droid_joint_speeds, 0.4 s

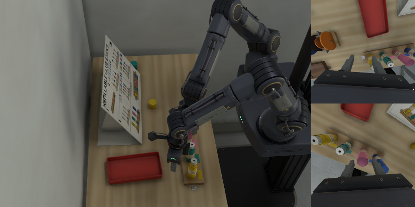R joints -39 55 4 87 -23 54 29, 411 116 142, 0 0 -100, 49 -87 0, 54. L joints -10 32 -25 92 -8 55 -23, 492 299 182, 0 0 -100, -29 -96 0, 55. Torso joints 557. Base. Camera 636 1059 1430, -6 -64 -77, -100 7 1

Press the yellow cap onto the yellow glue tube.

[0.27, -0.37, 0.01, 0.15, -0.01, 0.10, -0.35, 0.51, -0.14, 0.08, 0.02, 0.03, 0.00, -0.05, 0.18, 0.50, 0.000, 0.000, 0.000, 0.000]
